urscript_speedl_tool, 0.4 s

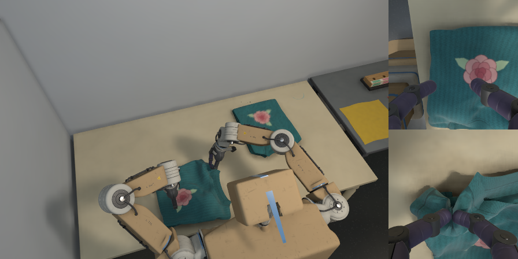R 49 1317 781, -28 96 -6, 20 0 -98, 0, tips 0 -10 144, 0 6 143. L -122 1228 562, 0 100 0, -28 0 96, 40, tips 0 29 146, 0 -28 146. Base. Camera 1409, -2 80 60, 100 3 0

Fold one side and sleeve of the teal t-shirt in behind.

speedl(in_tool([-0.025, 0.004, -0.094, 0.09, -0.01, -0.06]), a=5) # right
rq_move(255) # right
set_thumb([0.000, 0.000, 0.000]) # right
set_index([0.000, 0.000, 0.000]) # right
speedl(in_tool([0.000, 0.000, 0.000, 0.00, 0.00, 0.00]), a=5) # left
rq_move(174) # left
set_thumb([0.000, 0.000, 0.000]) # left
set_index([0.000, 0.000, 0.000]) # left
set_base([0.000, 0.000, 0.000])
